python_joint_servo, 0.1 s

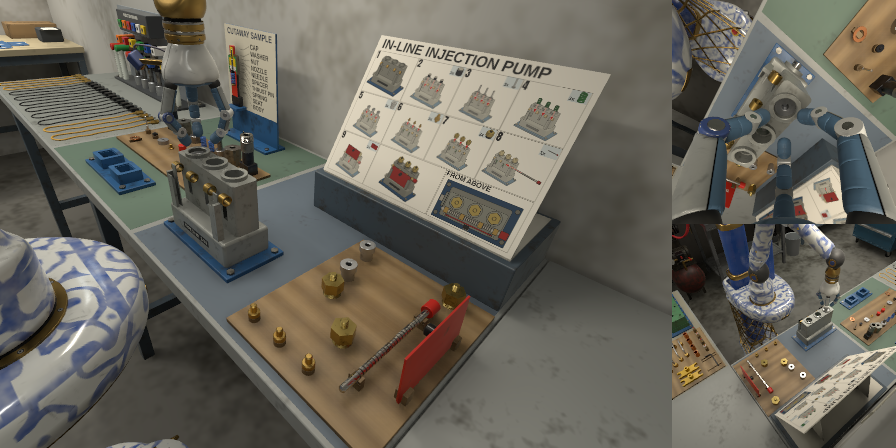R joints -26 10 -3 113 0 56 16, 416 155 998, 1 0 -100, 99 12 1, 37, tips 0 -27 146, 23 13 146, -23 13 146. Torso joints 512. Base. Camera 110 -453 1237, 63 56 -54, 69 -72 7
arm.servo_j([-0.456, 0.179, -0.050, 1.977, 0.007, 0.977, 0.285])
arm.gripper.move(0.037)
arm.move_thumb(0.000, -0.027, 0.146)
arm.move_index(0.023, 0.013, 0.146)
arm.move_middle(-0.023, 0.013, 0.146)
torso.move(0.512)
base.move(0.000, 0.000, 0.000)

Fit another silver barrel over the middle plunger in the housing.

arm.servo_j([-0.386, 0.177, -0.087, 1.935, 0.015, 1.022, 0.192])
arm.gripper.move(0.040)
arm.move_index(0.025, 0.014, 0.146)
arm.move_middle(-0.024, 0.014, 0.146)
